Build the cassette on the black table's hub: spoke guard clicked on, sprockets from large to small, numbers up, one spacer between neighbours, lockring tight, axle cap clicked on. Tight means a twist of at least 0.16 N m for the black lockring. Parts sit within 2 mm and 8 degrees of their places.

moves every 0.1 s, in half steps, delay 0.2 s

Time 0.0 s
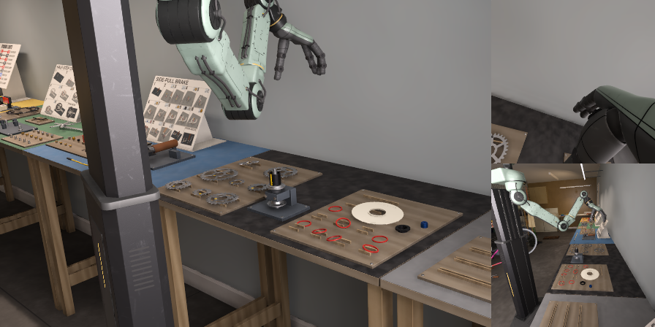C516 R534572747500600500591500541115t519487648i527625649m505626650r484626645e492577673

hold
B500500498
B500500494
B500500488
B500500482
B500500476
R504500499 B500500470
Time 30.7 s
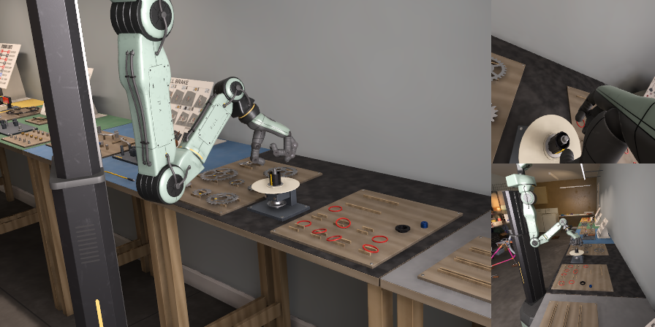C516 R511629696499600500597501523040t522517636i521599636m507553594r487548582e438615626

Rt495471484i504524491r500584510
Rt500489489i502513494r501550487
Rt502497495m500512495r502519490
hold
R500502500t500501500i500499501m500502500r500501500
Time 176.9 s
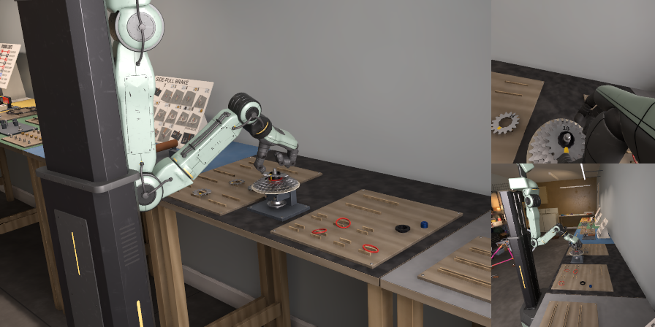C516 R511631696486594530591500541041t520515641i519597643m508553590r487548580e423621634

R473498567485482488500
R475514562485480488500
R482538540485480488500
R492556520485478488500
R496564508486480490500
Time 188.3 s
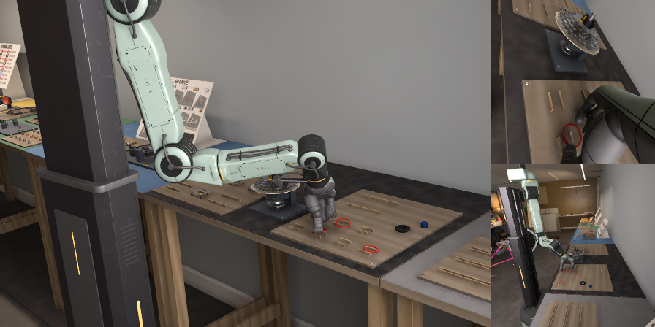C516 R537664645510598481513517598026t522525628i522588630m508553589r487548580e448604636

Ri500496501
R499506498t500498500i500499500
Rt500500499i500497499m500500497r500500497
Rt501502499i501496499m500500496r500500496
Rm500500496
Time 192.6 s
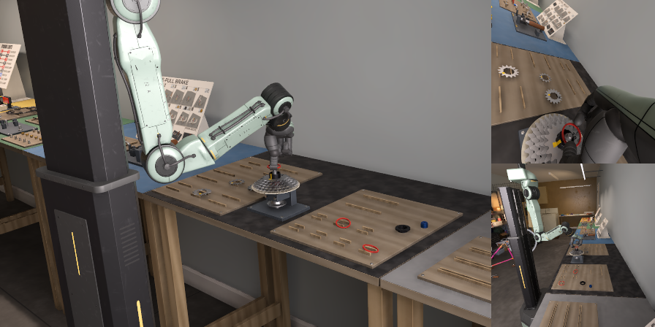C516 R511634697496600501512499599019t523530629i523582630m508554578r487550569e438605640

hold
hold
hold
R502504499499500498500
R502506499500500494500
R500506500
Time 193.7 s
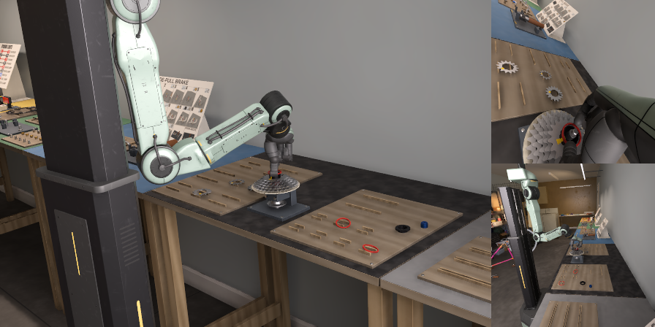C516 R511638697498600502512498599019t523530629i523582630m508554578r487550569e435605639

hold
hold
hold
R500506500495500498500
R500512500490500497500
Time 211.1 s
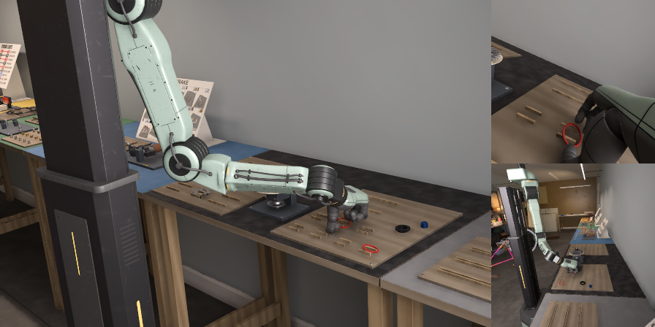C516 R555664654498594533573479565026t522525628i522588630m508552589r487548580e455603632

Rt500505500i500495500
Ri501492500
Rt500504500i501495500
Ri501496500
R498504501t500499500i500499500
Rt500502499i500497499m500500497r500500497
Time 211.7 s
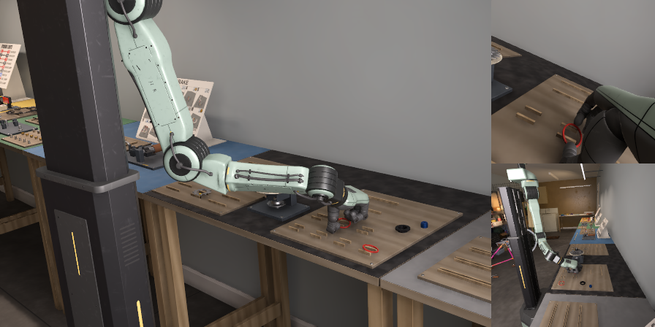C516 R555664654498594533574479565020t523528629i523582630m508552589r487548580e455603632

Rm500499496r500500496
Rt500503499i501496499m500500496
Rm500500496r500500497
Rm500500496r500500497
Ri500495499m500500496r500500497
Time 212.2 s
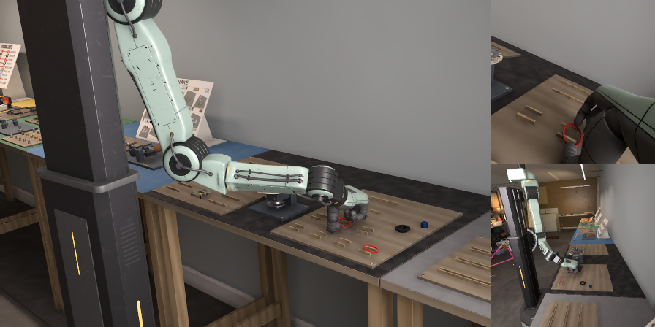C516 R555664654498594533573479565019t523529629i523582630m508552586r487549576e455603632

Rm500500496r500501497
hold
Rm500501498r500501498
R499502503
R499500503r500501498
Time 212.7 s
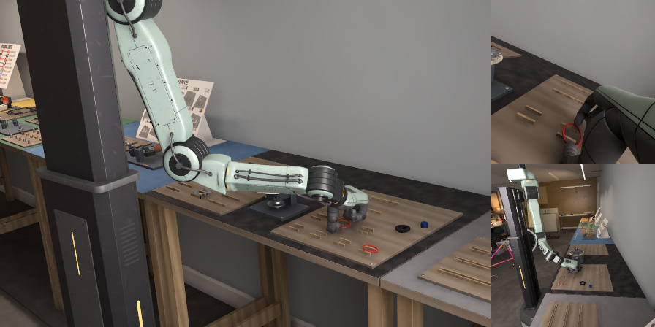C516 R555664654498594533573479565019t523529629i523582631m508552579r487550571e455603632

R501496502
R500490500
R500484500t500501499i501496498r500500501
R498482501t499500500m500500502r500500502
R498480501m500500503r500499503
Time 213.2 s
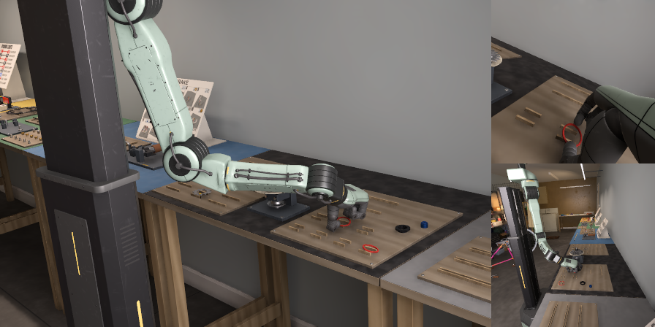C516 R555663655498594533573479564020t523529629i523582631m508553578r487551569e455603632

R500480500i500497499
R501488497
hold
hold
hold
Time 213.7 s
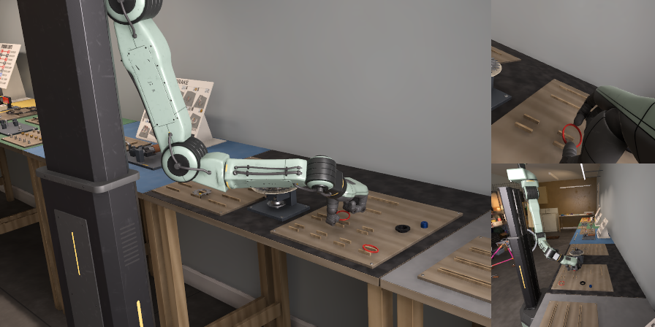C516 R555658654498594533573479564020t522528629i523581630m508553581r487550572e454603633

R486486515
R469470532497500499500
R451454547494500500500
R438440560492498501500
R433434568492498501500t500502499m500499501r500500501
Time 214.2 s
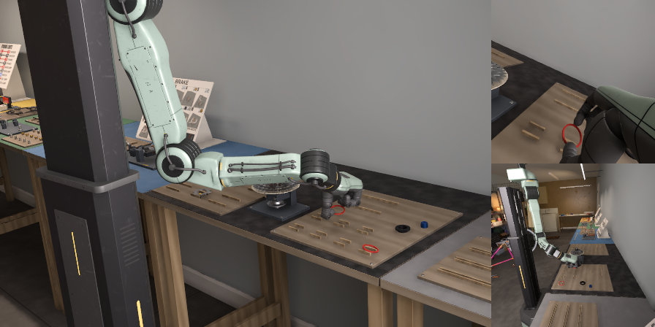C516 R552655658498595532574479565020t522528629i523581630m508553581r487550572e450604634

R432432571492500501500m500499500
R433434568490500501500t500503499i501495499m500500499r500500499
R433436568488498502500m500501498r500501498
R438452564490498501500t500503498m500501498r500501497
R441470561490500501500m500500498
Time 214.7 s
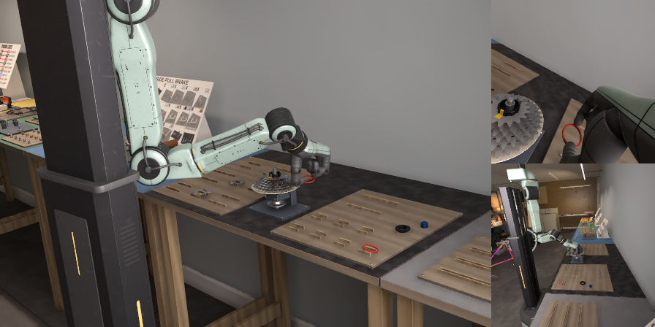C516 R531636677498598522574487566019t523529629i523582631m508553581r487550572e432605638

R444486558490500501500
R443496556490498501500
R450504550490498501500
R461512541490498501500
R477520525492500501500
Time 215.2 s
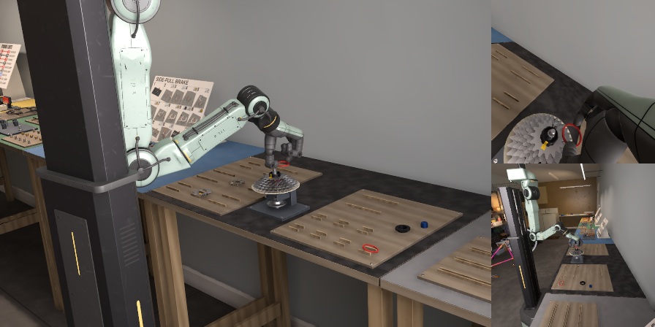C516 R517630691498599511573494568019t523529629i523582631m508553579r487551570e423605634

R491528510494500502500
R499526503
R502518499t499501499i500496498m500500501r500500501
R500510500m500500502r500500502
Rr500499502
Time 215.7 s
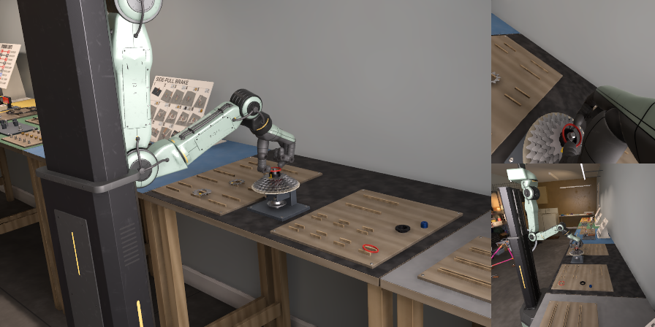C516 R511636697496600504573500568019t523529629i523582631m508553578r487551570e422604632

Rm500500502r500499502
hold
R499500498499500498500
R499502498501500496500
R499502498501500496500
R500502500501500496500
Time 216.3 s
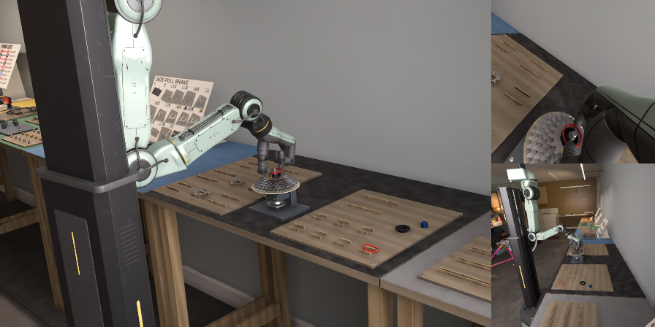C516 R511637697497600504573499568020t523529629i523582631m508553581r487550573e421604632

R501504502
R500506500
R500504500
R500504500
hold
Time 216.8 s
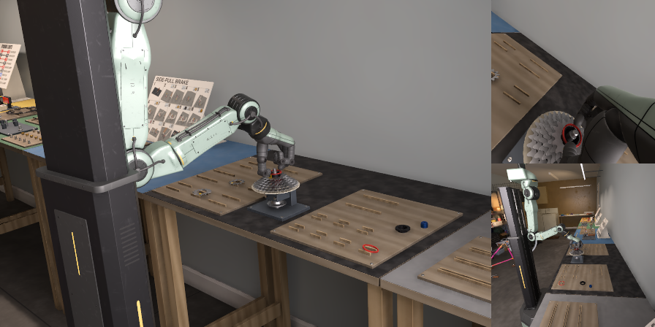C516 R511638697500600505573497568020t523529629i523582631m508553581r487550573e419604630

R500502500
hold
hold
R500506500
R500510500
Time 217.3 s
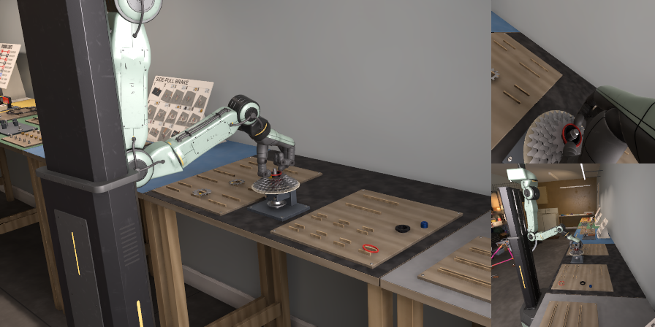C516 R511638697500600505573497568019t523529629i523582631m508553581r487550573e419604630

hold
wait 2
Ri500498499
Rt500499500i500499500
Ri500501500
hold
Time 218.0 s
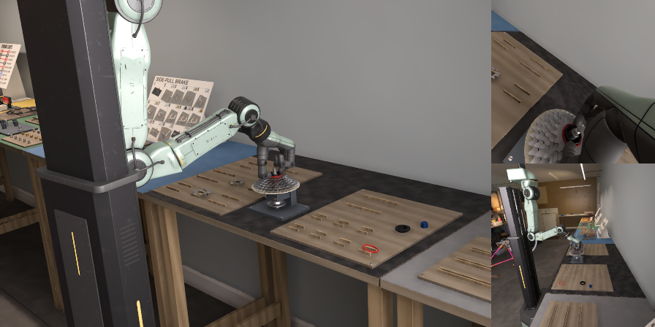C516 R511640697500600505573497568020t523529629i523582631m508553581r487550573e419604630

Rt500498500i500504500m500500501r500500501
Rt500497500i500505500m500499504r500499504
Rt500498500m500499506r500499505
Rm500500506r500499505
hold
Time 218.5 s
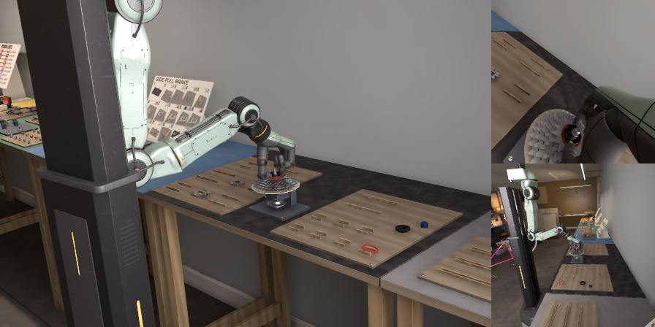C516 R511640697500600505573497568024t522526629i523585631m508553583r487549574e419604630

R500498500
Rr500500501
R500496500
R500492500
R500486500m500500501
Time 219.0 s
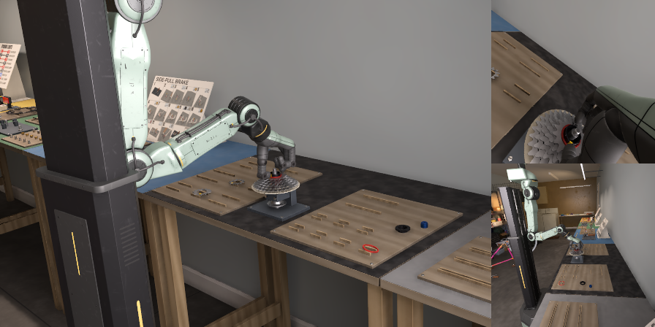C516 R511639697500600505573497568025t522525629i523587631m508553589r487548579e419604630

R500476500
R500466500
R500464500
R500468500
R500478500
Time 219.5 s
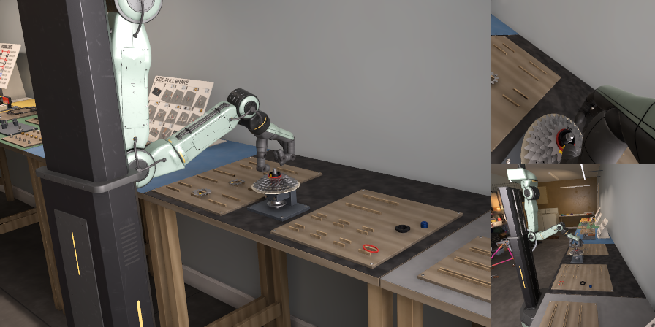C516 R511634697500600505573497568025t522525629i523587631m508553590r487548580e420604631

R500490500
hold
hold
R486502520500502500500t499499500i499501500
R470502540498504501500t499495503i499504502
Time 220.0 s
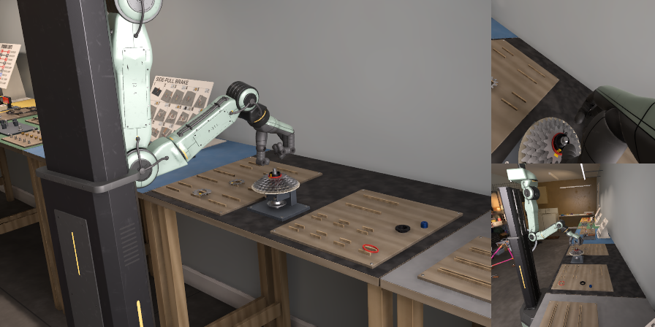C516 R511629697500600505573497568025t522525629i523587631m508553590r487548580e422604632

R455506554498506501500t498493507i498507507
R445508562500508500500t496495506
R442512563500508500500
R440514559501508502500
R439516555501510502500t500500501
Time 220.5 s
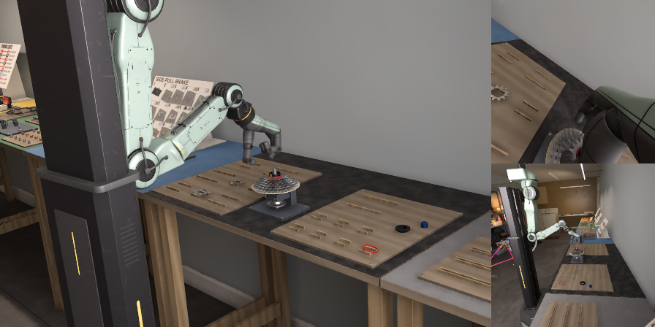C516 R500631710500600503577498564036t519519635i520594638m508553590r487548580e422604628

R436520554500510500500t502500501
R433524551500510500500t502499500
R431526550499510503500
R426528547499512503500
R422530544499512503500
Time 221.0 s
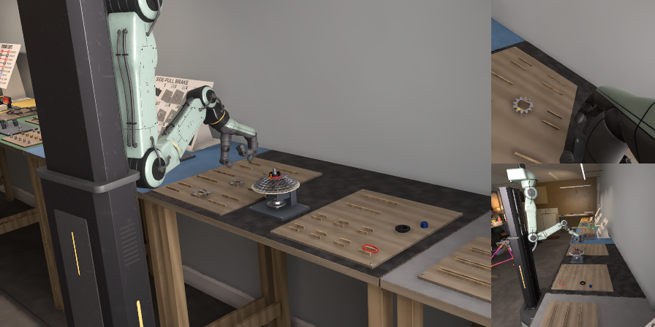C516 R482636724501600502583498556036t520518636i520594638m508553590r487548580e427604626

R420530543499514503500
R420530539499514503500
R425526533499514503500
R437522524498514501500
R453516517498512501500
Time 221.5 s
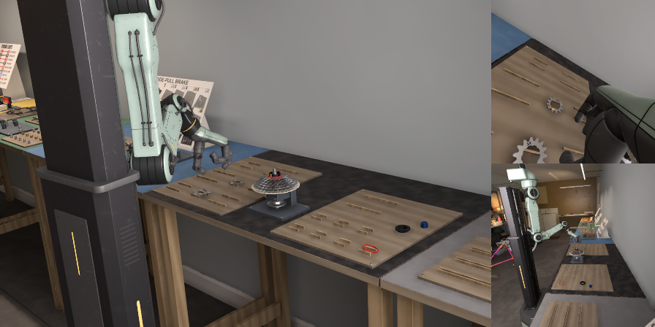C516 R461644736500600501590499545037t520518636i520594638m508553590r487548580e433605633

R470510511499510503500
R482506504499506503500
R492502503
hold
hold
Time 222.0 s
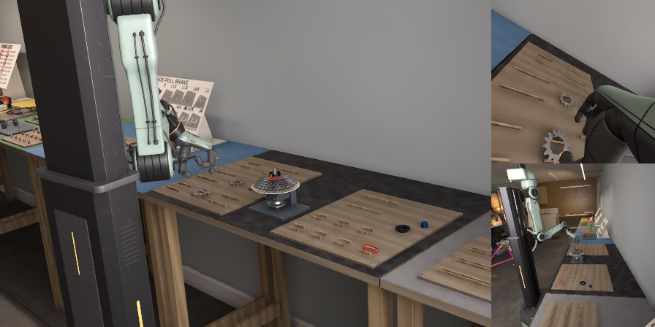C516 R451648739500600500593500536037t520518636i520594638m508553590r487548580e433605640

R500516500
R499532498
R499540498
R502540499
R502536499
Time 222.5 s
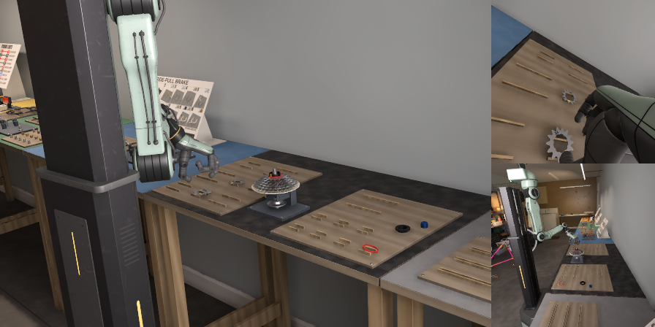C516 R451652739500600500593500536037t520518636i520594638m508553590r487548580e433605640

R500530500
R500524500
R500518500
R500514500
R500510500
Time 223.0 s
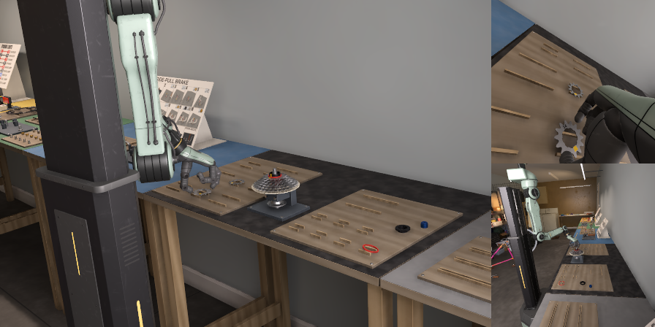C516 R451661739500600500593500536037t520518636i520594638m508553590r487548580e433605639

hold
hold
Rt501502500i500498500
R500502500t500505499i500496499m500500497r500500498
Ri500495499m500499496r500500496
Rm500500496
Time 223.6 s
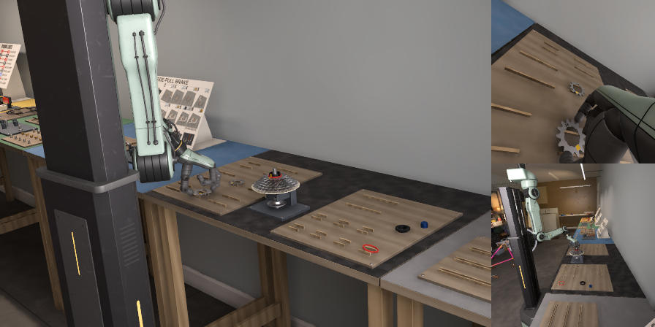C516 R451663739500600500593500536036t520518636i520594638m508553590r487548580e433605639

R500502500500502500500m500500496r500500496
Rt501504500m500500496r500500497
Rm500500496r500501497
Rr500501498
Rr500501498
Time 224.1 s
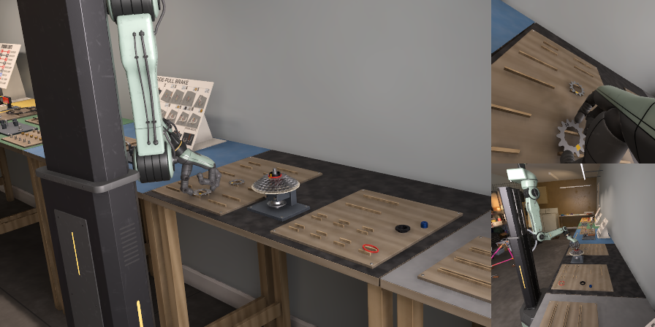C516 R451663739500600500594500535035t520519636i520593637m508552583r487548574e433605639

R500502500
R500500500
R500494500
R500490500
R500486500t500504499
R500482500t500503499i500497500m500501499r500501500
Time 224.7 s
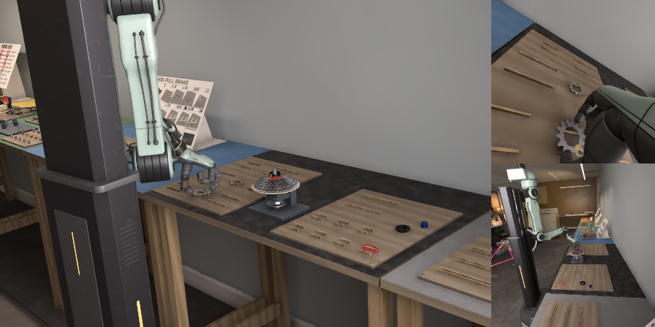C516 R451662739500600500594500535034t520520636i520593637m508552581r487550571e433605639

R500480500t500504499i500496499m500501498r500501499
R501480502i501495499m500501497r500501498
R501488502m500500497r500501497
R500496500
Rm500500498
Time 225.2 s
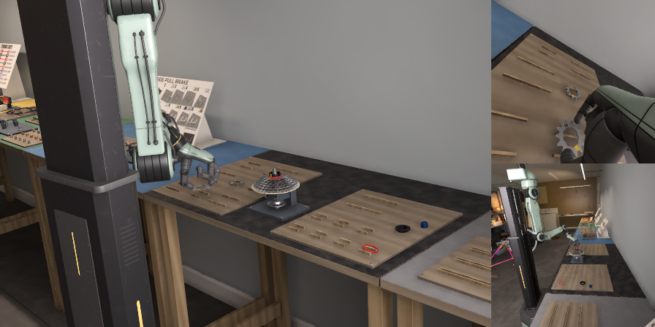C516 R451657739500600500594500535032t520521636i521591637m508554579r487551570e433605639

hold
R503498497
R517488488500502500500
R534478477500504500500
R554464462500508500500
